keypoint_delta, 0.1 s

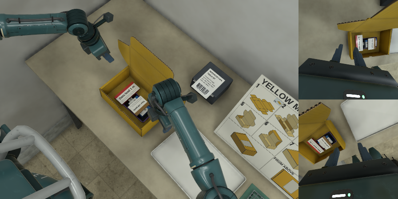R 66 892 336, 0 100 -1, 47 -1 -88, 58. L -120 885 581, 33 94 9, 46 -8 -88, 34. Base. Camera 1072, 3 91 42, 100 -3 0

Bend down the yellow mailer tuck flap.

R507492499502499488481501517 L500496504499500490499500503 B500500500
